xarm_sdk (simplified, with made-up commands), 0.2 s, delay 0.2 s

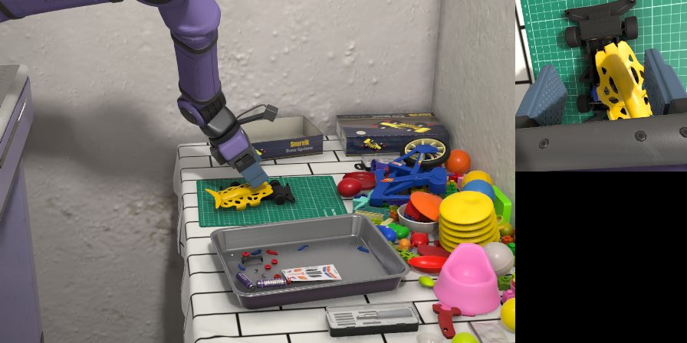R 819 5 69, 56 6 -82, 5 -100 -5, 74. Camera 636 -1597 777, 11 91 -40, 99 -12 0
arm.set_servo_cartesian([819.0, 5.2, 68.9, -176.8, -34.4, 0.9])
arm.set_gripper_position(673)

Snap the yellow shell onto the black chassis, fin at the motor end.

arm.set_servo_cartesian([799.0, -17.5, 72.2, -164.2, -37.4, 3.7])
arm.set_gripper_position(637)
